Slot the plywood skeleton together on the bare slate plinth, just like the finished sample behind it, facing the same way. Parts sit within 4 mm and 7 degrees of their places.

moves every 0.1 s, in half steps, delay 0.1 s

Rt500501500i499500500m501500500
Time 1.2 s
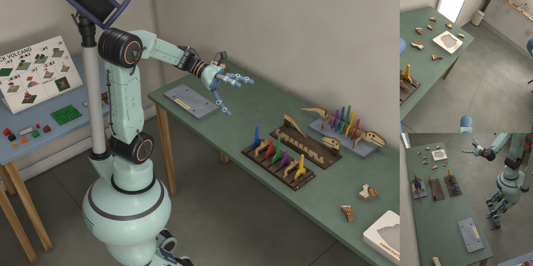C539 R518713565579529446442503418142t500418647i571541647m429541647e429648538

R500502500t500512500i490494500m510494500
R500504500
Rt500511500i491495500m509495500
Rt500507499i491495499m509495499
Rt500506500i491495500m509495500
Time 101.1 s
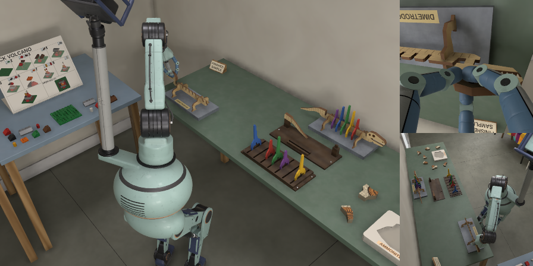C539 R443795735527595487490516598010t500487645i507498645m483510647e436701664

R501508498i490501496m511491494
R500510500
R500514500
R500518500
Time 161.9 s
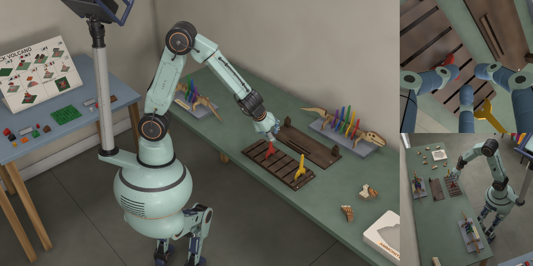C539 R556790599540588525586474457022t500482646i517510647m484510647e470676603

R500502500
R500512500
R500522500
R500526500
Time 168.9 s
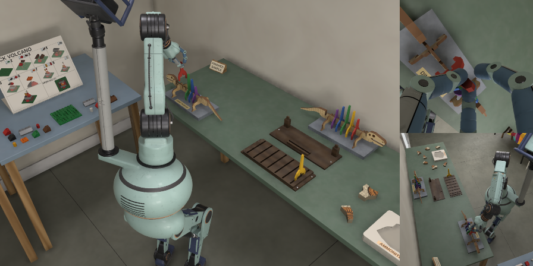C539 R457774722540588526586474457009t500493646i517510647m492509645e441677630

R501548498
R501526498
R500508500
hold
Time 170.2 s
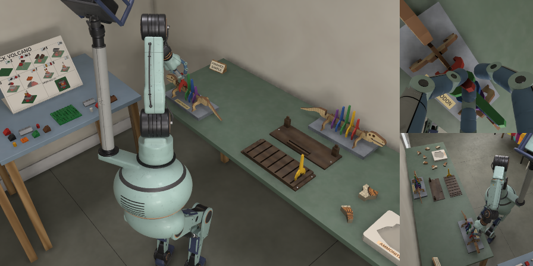C539 R456788721539588527587475457009t500493646i517510647m492509645e441679636

R500518500
R500518500
R500518500
R500516500
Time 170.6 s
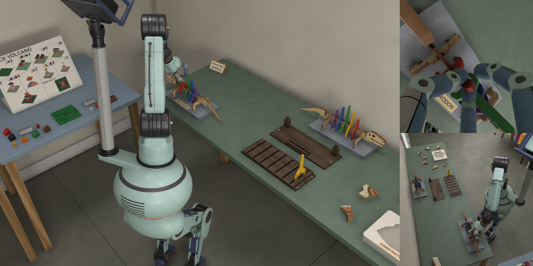C539 R456791721539588527587475457009t500493646i517510647m492509645e441681638

R500512500
R500508500
hold
hold
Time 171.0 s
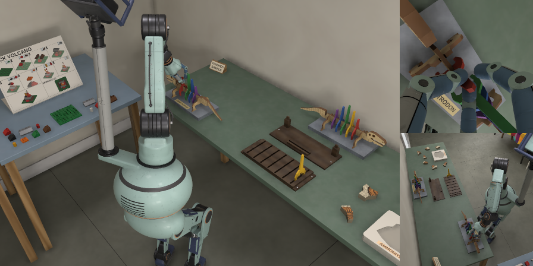C539 R456794721539588527587475457009t500494646i517510647m492509644e441681640

Rt500499501m503495498
Rt500499500m501498499
Ri501501500m499500500
Rt500498499i503502500m497502500
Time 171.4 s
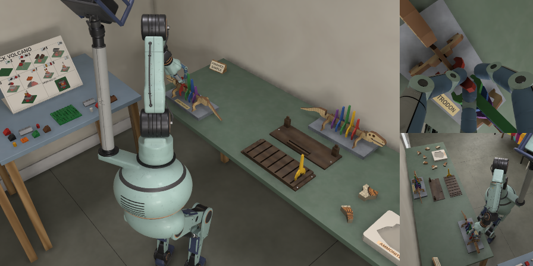C539 R456794721539588527587475457010t500492647i517510647m493509644e441681640

Rt500497499i504502500m496502500
Ri501500500
Rt500494500i497498500
Rt500494501m498499502
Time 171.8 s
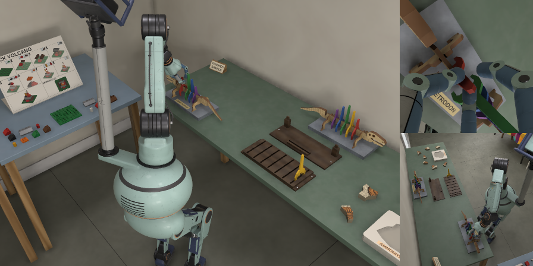C539 R456795721539588527587475457017t500489645i519511647m489511644e441682640

Rt500494501m497498502
Rm497498502
hold
Rm499499500
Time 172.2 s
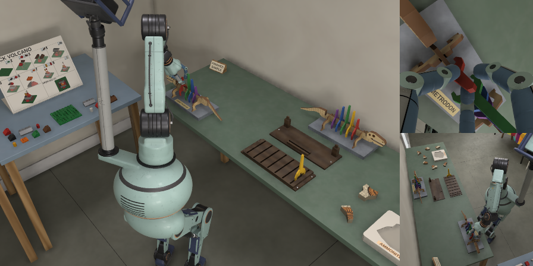C539 R456795721539588527587475457019t500483646i516509647m486510646e441682640

Rm499500500
hold
hold
hold
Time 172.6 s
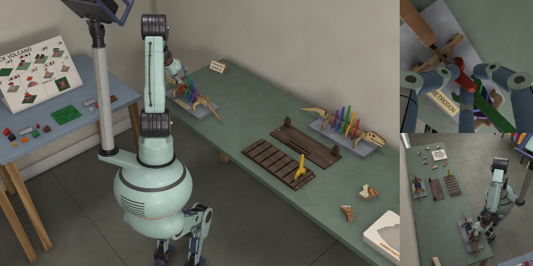C539 R456795721539588527587475457020t500482646i516509647m485509647e441682640

hold
hold
hold
hold
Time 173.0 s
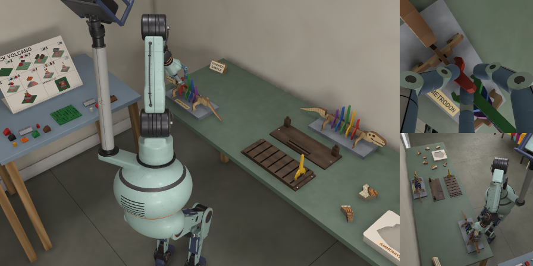C539 R456795721539588527587475457020t500482646i516509647m485509647e441682640

hold
hold
hold
hold
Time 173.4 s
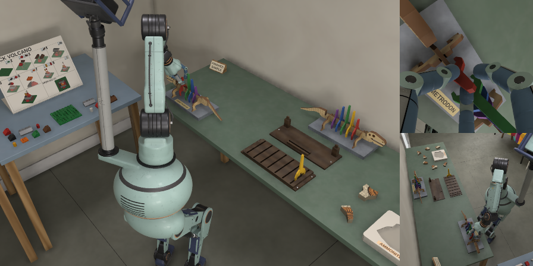C539 R456795721539588527587475457020t500482646i516509647m485509647e441682640

R501482498t500499500i501501500m499500500
R501458498
R501432498t500499500
R503414497
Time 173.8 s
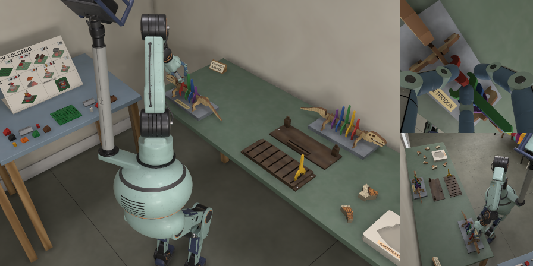C539 R457789721539588527587475457021t500481646i516510647m484509647e441680637

R512414490
R527426478
R546450462
R562474449
